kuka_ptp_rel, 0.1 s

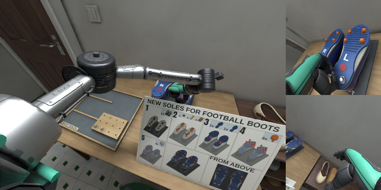R joints -2 128 37 88 117 -77 21, 481 -335 551, 0 0 -100, 100 0 0, 96, tips 15 -12 123, 21 106 124, 4 106 125, -13 107 122, -28 104 102. L joints 91 10 -98 81 54 -98 119, 543 8 133, 0 0 -100, -69 -72 0, 4, tips 17 -33 106, 18 -59 107, 7 -43 72, -10 -40 64, -22 -39 58. Torso joints 259. Base. Head 20 39. Camera 128 29 555, 66 27 -71, 34 -94 -4

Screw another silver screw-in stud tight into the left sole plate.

R: PTP_REL {A1 -0.12, A2 0.06, A3 0.03, A4 -0.18, A5 0.05, A6 0.01, A7 -0.10}
L: PTP_REL {A1 0.91, A2 3.80, A3 -1.01, A4 4.29, A5 -1.70, A6 6.76, A7 -8.18}
L: GRIP(0.0)
L: SET_thumb({thumb_x 0.0, thumb_y -1.1, thumb_z 0.0})
L: SET_index({index_x 0.0, index_y 1.3, index_z 0.1})
L: SET_middle({middle_x 0.0, middle_y -0.1, middle_z -1.4})
L: SET_ring({ring_x 0.0, ring_y 0.0, ring_z -1.3})
L: SET_little({little_x 0.5, little_y -0.9, little_z -1.0})
